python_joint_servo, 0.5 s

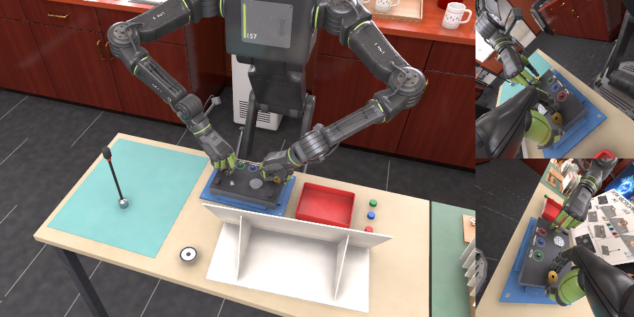R joints 82 36 -112 103 76 -29 1, 429 -42 864, -1 -1 -100, 33 95 -1, 31, tips 15 24 124, 24 70 125, 7 70 125, -10 40 66, -22 39 60. L joints 70 46 -93 93 110 -53 -66, 429 138 864, 0 1 -100, 16 99 1, 31, tips 15 -24 124, 24 -70 126, 6 -70 126, -10 -40 66, -21 -39 60. Torso joints 471. Base. Camera 1281 319 1789, -68 -24 -69, -32 95 -2
right.servo_j([1.437, 0.624, -1.960, 1.804, 1.325, -0.510, 0.023])
right.gripper.move(0.031)
right.move_thumb(0.015, 0.024, 0.124)
right.move_index(0.024, 0.070, 0.125)
right.move_middle(0.007, 0.070, 0.125)
right.move_ring(-0.010, 0.040, 0.066)
right.move_little(-0.022, 0.039, 0.060)
left.servo_j([1.228, 0.808, -1.628, 1.617, 1.918, -0.931, -1.157])
left.gripper.move(0.031)
left.move_thumb(0.015, -0.024, 0.124)
left.move_index(0.024, -0.070, 0.126)
left.move_middle(0.006, -0.070, 0.126)
left.move_ring(-0.010, -0.040, 0.066)
left.move_little(-0.021, -0.039, 0.060)
torso.move(0.471)
base.move(0.000, 0.000, 0.000)

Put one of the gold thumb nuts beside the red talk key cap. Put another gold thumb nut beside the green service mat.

right.servo_j([1.196, 0.626, -1.723, 1.988, 0.561, -0.994, 1.091])
right.move_index(0.024, 0.071, 0.125)
right.move_little(-0.022, 0.039, 0.059)
left.servo_j([1.263, 0.593, -1.629, 1.337, 2.027, -1.374, -1.779])
left.move_index(0.024, -0.069, 0.126)
left.move_ring(-0.010, -0.040, 0.065)
